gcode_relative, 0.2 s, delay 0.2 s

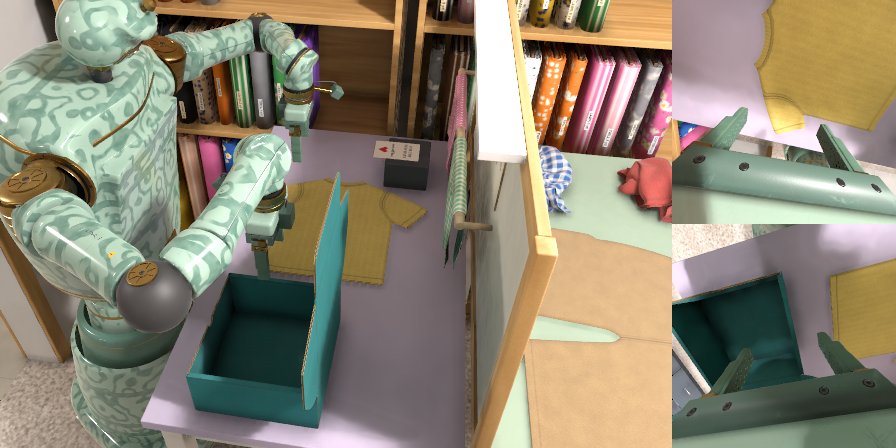R 424 -129 191, 0 0 -100, 0 100 0, 90. L 390 274 158, 0 0 -100, 5 -100 0, 97. Base. Camera 668 -867 944, -13 74 -66, 99 17 0

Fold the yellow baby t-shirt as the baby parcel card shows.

T1 G91 G1 X-7.4 Y26.8 Z-9.0 A0.0 B0.0 C0.0 S70.0
T2 G91 G1 X-9.1 Y-3.2 Z-11.0 A0.1 B-0.1 C2.6 S82.8
